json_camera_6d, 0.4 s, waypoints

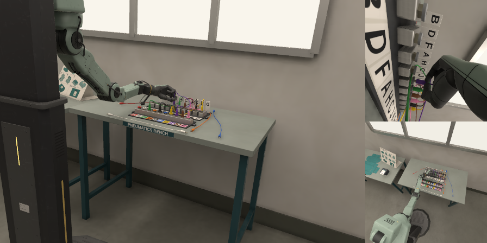R -43 -142 1916, 87 48 -9, 33 -45 83, 0, tips 20 46 128, 25 64 130, 8 53 80, -13 49 72. Base. Camera 1400, 7 -95 -31
{"arm": {"position": [-0.043, -0.142, 1.916], "rotation": [-0.356, 0.752, 0.554, 0.330, -0.454, 0.828], "gripper": 0.000, "thumb": [0.020, 0.046, 0.128], "index": [0.025, 0.064, 0.130], "middle": [0.008, 0.053, 0.080], "ring": [-0.013, 0.049, 0.072]}, "base": [0.000, 0.000, 0.000]}

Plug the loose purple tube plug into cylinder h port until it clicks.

{"arm": {"position": [-0.044, -0.125, 1.920], "rotation": [-0.360, 0.755, 0.548, 0.330, -0.446, 0.832], "gripper": 0.000, "thumb": [0.026, 0.067, 0.115], "index": [0.029, 0.044, 0.116], "middle": [0.008, 0.054, 0.076], "ring": [-0.013, 0.050, 0.068]}, "base": [0.000, 0.000, 0.000]}
